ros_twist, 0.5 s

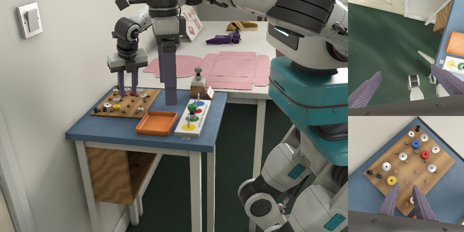R 590 -273 77, 8 -32 -94, -96 -28 1, 34. L 481 166 258, 0 0 -100, 0 -100 0, 128. Base. Camera 544 917 561, -9 -89 -45, -99 12 -4

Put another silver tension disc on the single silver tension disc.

right_twist: {linear: {x: 0.139, y: -0.053, z: -0.043}, angular: {x: -0.27, y: -0.12, z: 0.51}}
right_gripper: {position: 0.034}
left_twist: {linear: {x: 0.000, y: 0.000, z: 0.000}, angular: {x: 0.00, y: 0.00, z: 0.00}}
left_gripper: {position: 0.128}
cmd_vel: {linear: {x: 0.000, y: 0.000}, angular: {z: 0.000}}
